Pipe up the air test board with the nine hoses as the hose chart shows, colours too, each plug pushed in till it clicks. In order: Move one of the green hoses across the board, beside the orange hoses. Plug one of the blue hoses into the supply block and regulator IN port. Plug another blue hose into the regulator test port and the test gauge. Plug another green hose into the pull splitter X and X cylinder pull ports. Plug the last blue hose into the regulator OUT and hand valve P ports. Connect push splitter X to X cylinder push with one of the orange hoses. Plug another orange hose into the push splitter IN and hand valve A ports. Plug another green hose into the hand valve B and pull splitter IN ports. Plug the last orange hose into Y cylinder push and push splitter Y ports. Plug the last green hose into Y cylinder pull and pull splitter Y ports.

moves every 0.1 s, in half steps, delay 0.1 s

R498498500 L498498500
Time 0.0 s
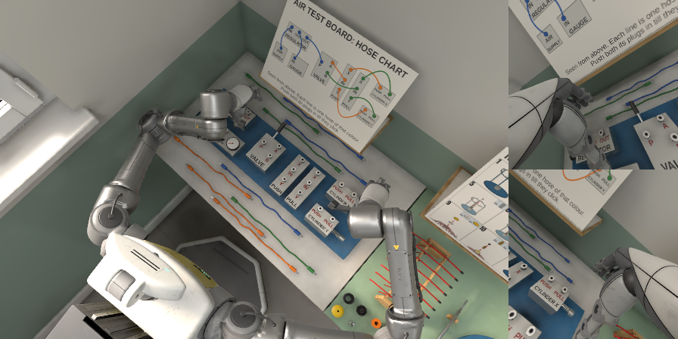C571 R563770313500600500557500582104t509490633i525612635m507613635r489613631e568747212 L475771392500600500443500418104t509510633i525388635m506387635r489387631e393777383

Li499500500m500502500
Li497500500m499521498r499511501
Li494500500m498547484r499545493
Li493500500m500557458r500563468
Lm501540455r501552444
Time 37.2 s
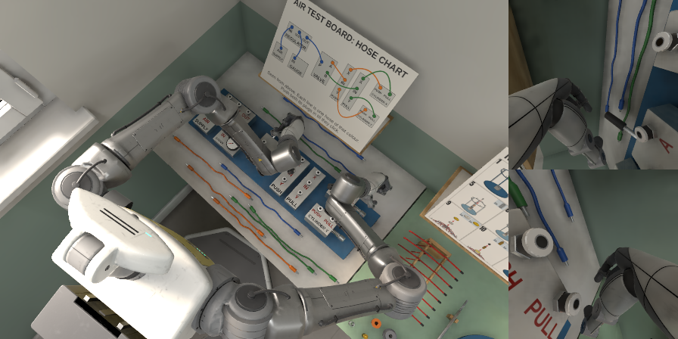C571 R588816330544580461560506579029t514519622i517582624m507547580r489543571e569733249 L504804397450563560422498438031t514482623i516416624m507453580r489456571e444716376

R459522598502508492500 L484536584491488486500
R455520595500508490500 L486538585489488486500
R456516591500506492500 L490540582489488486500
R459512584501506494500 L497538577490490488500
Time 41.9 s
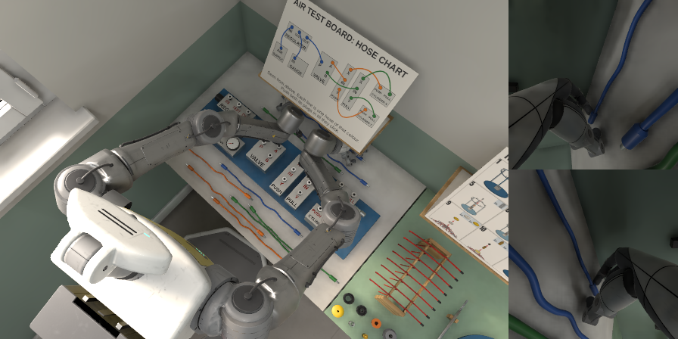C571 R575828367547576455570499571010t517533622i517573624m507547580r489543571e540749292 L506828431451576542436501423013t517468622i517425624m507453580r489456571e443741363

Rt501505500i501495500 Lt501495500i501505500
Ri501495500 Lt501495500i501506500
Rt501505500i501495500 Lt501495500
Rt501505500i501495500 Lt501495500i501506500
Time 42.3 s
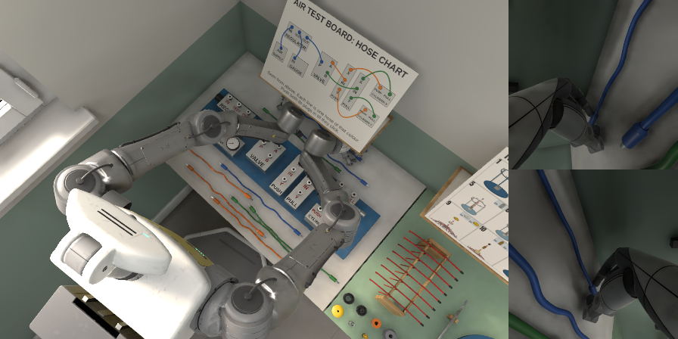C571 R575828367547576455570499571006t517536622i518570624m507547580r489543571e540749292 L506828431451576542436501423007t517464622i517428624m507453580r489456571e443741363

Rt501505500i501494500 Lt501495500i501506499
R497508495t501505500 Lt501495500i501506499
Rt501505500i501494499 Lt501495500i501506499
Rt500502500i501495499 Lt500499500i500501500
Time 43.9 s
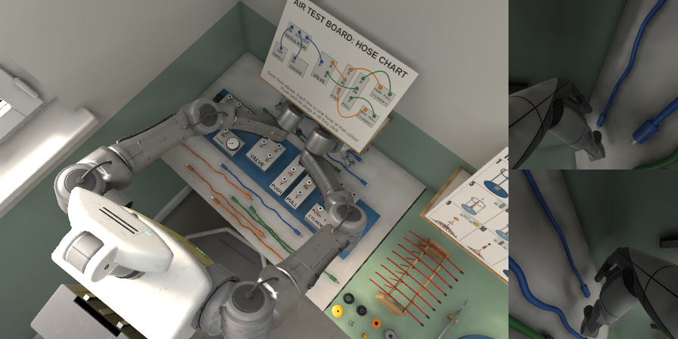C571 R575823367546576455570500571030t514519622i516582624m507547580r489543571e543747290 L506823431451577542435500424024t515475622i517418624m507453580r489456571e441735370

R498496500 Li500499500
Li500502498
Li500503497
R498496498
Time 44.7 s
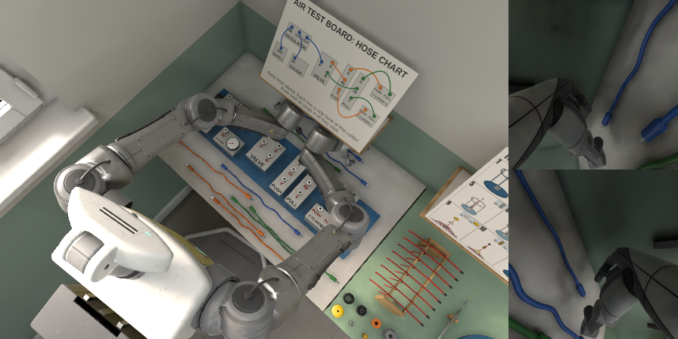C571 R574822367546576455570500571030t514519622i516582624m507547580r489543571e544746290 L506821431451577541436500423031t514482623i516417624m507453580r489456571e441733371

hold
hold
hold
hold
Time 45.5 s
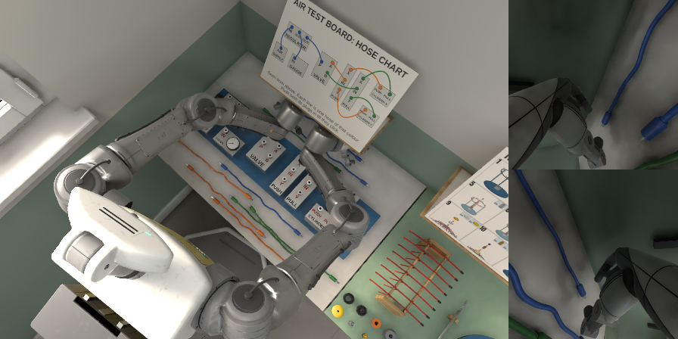C571 R574822367546576455570500571030t514519622i516582624m507547580r489543571e544746290 L505821431451577541436500423031t514482623i516417624m507453580r489456571e441732371

R488526489500506500500 L489526492500488500500
R491526492 L491524494500488500500
R495520495500502500500 L495518495
R498514498 L497512495
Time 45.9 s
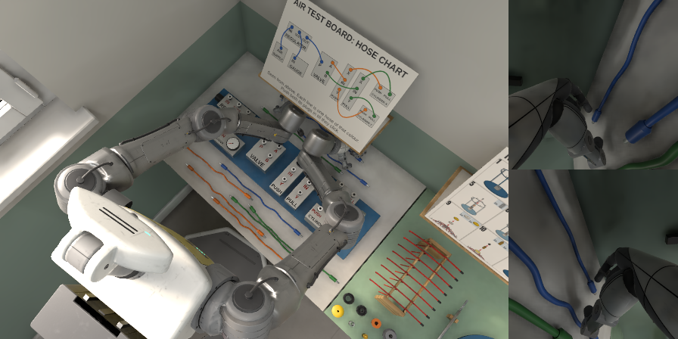C571 R573827365545576453572500569030t514519622i516582624m507547580r489543571e541749291 L504827430447577537442499418031t514482623i516417624m507453580r489456571e443739365

L496504497
hold
hold
R496502499t500502500i500498500 L494500497i500502500
Rt501505500i501495500 L494502497t501496499i501505500
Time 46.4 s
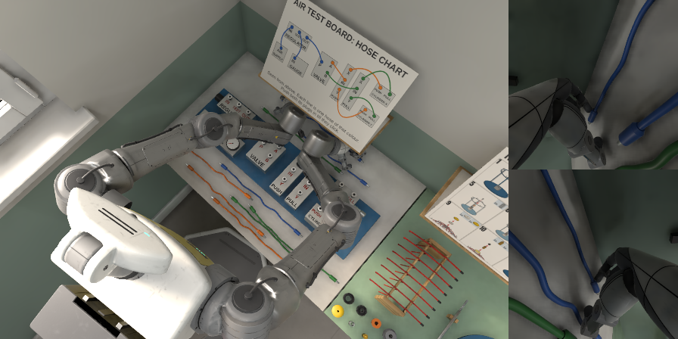C571 R573828365545576453573500569029t514519622i516582623m507547580r489543571e540750291 L504828430447577537442500418031t514482623i516417624m507453580r489456571e445742361

R496504499
Lt501496499
Rt501503500i501495500 L495504495i501505500
Rt501503500 Lt500498500
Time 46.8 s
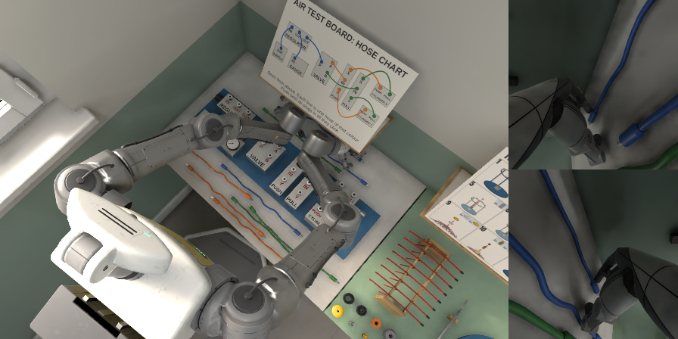C571 R573828365545576453573499569024t515523622i517580624m507547580r489543571e540750292 L504828430448577537442500418026t515478622i517419624m507453580r489456571e445742361

Rt501503500i501495500 Lt501497500i501505500
R496506497t501504500i501495500 L493504495t501496500i501505500
Rt501504500i501495500 Lt501496500
Rt501504500i501494500 Lt501496501i501506500
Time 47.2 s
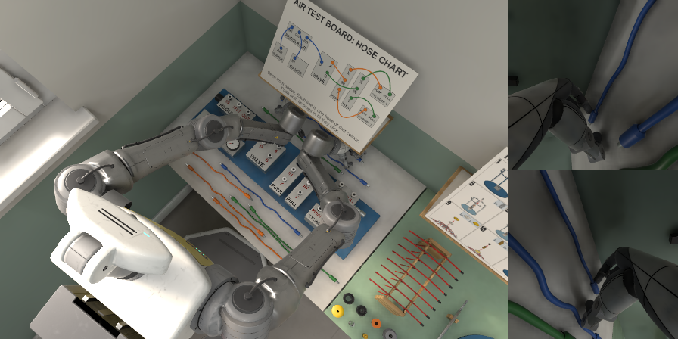C571 R573828365545576453573499569020t516527622i517579624m507547580r489543571e540750292 L505828430448576538442501418022t515475622i517420624m507453580r489456571e445743360

Rt501504501 Lt501496501
Rt501504500 Lt501496500
Rt501504500i501494499 Lt501495500i501506500
Rt501505500i501494499 Lt501495500i501506500
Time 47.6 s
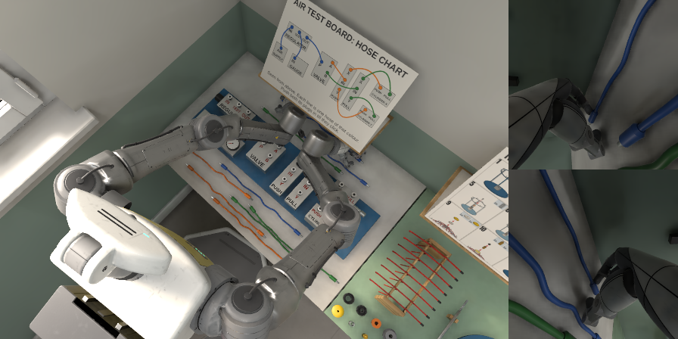C571 R573828365545576453573499569014t517532622i517577624m507547580r489543571e540750292 L504828430448576538442501418016t516471622i517423624m507453580r489456571e445743360

Lt501495500
Rt501505500i501495500 Lt501495500i501506500
Ri501495500 Lt501495500i501506499
Rt501505500 Lt501495500i501506499
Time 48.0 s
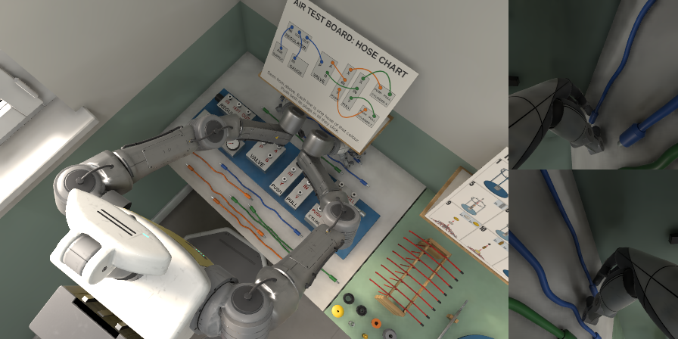C571 R573828365545576453573500569010t517533622i518573623m507547580r489543571e540750292 L505828430448577538442501418010t517466622i517425624m507453580r489456571e445743360

Rt501505500i501495500 Lt501495500i501506499
Rt501505500i501495500 Lt501495500i501505500
Rt501505500i501495500 Lt501495500i501505500
Rt501505500i501494500 Lt501495500i501505500
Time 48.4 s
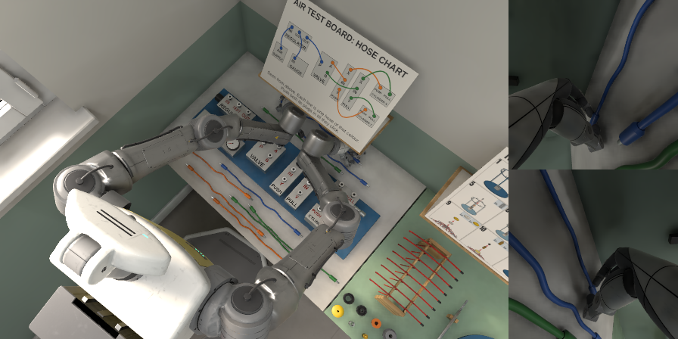C571 R573828365545576453573499569005t517537622i518570624m507547580r489543571e540750292 L504828430448577537442500418005t517463622i518430624m507453580r489456571e445743360

R499506496t499493500i500499500 L494504497t499507500i500500499
R499504496t498487499i500504499 L493502497t498513500i499495500
R497502495t497481499i499508499 L493500495t497519499i499491499
R497498495t497481499i498513500 L495496495t497520499i498486500
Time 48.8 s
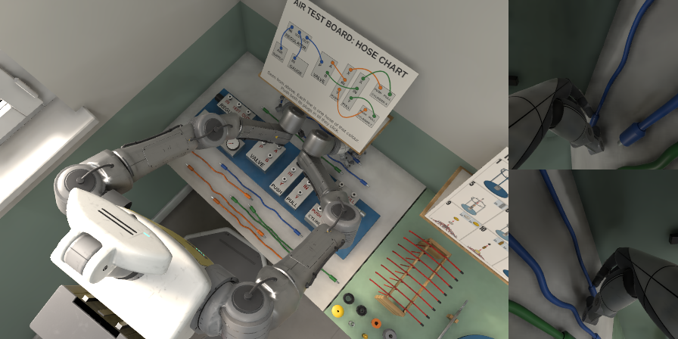C571 R573828365545576453573500569011t516530622i518570623m507547580r489543571e540750292 L504828430447577537442500418011t517469622i518431623m507453580r489456571e445742361

R498496498t498490500i498516500 L494494497t498516499i498482500
Rt499497501i498513500 Lt499505501i498486501
R496492499t500502501i499504500 L494490499t500499501i500497501
R496482497i500497500 L494482497t500496501i500504501
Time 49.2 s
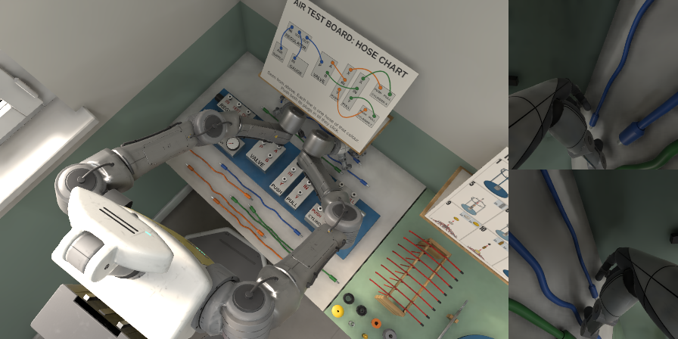C571 R573828365545576453573500569033t514517622i516586623m507547580r489543571e540750291 L504828430447577537442500418037t514486621i516412623m507453580r489456571e444741362

R498474498 L494472497
R498468498 L496464497
R498468498i500498501 L496466499i500501500
R498480500 L496478497
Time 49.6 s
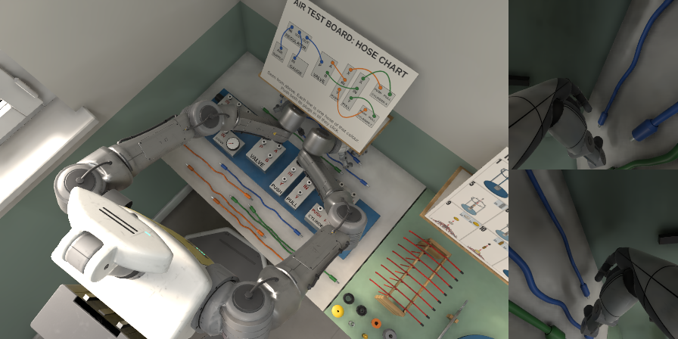C571 R573823365545576453572500569029t515519622i516583623m507547580r489543571e543748290 L504823430448577537442500418031t514482623i516416624m507453580r489456571e442736367

hold
hold
L496498499
R494502497500502500500 L495502495500498500500
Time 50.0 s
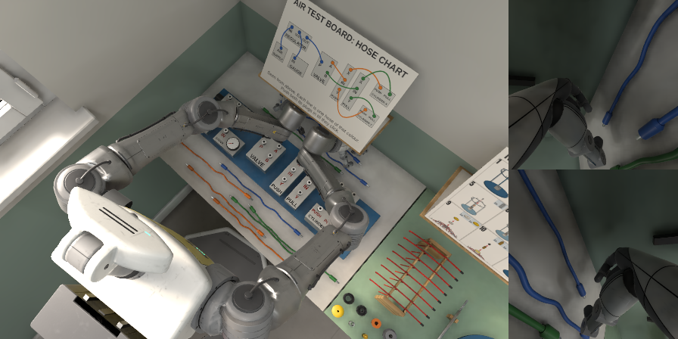C571 R573822365545576453573500569029t515519622i516582624m507547580r489543571e544747290 L504821429447577537442500418031t514482623i516417624m507453580r489456571e442734370

R489512494500506500500 L492512488500494500500
R485520491500510500500 L493522484500490500500
R487524493500510500500 L494528487500488500500
R493524495500508500500 L494524491500490500500
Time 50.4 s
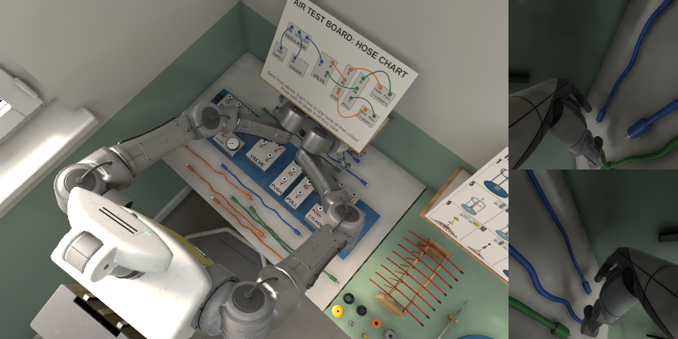C571 R571825364542576451576500565029t515519622i516582624m507547580r489543571e542749291 L503825428446577534447500416031t514482623i516417624m507453580r489456571e443737366

R496520497 L495516493
R498512498500502498500 L494508497
hold
L494500497
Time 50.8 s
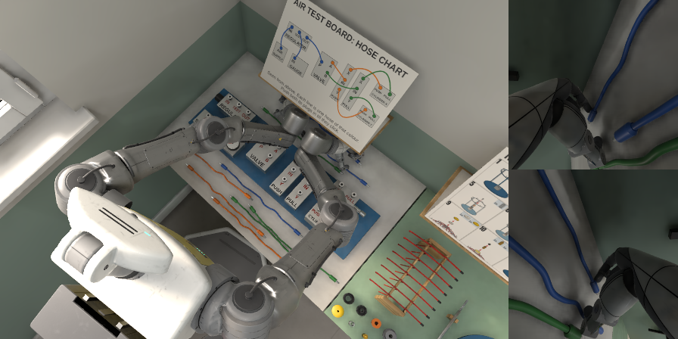C571 R571828364541576449578500563029t514519622i516582624m507547580r489543571e538751292 L503828427444577532449499414031t514482623i516417624m507453580r489456571e447743358

hold
hold
L494500497500500500500i500500501
hold
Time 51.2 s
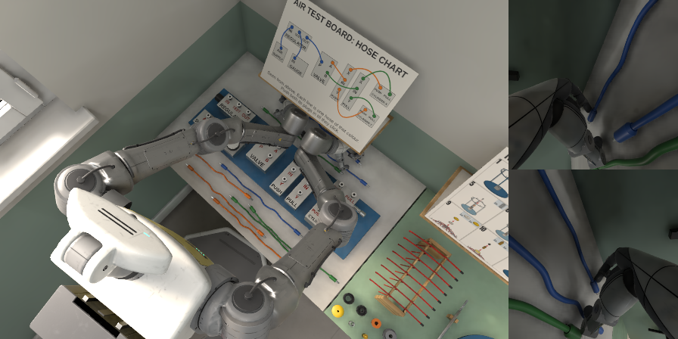C571 R571828364541576449578500563029t514519622i516582624m507547580r489543571e538751292 L503828427445577533449500414031t514482623i516417624m507453580r489456571e447744357

hold
Rt500503500i500498499 Lt501497500i501503500
R498504500t501505500i501496500 L494502497t501495500i501504500
R498506500i501495500
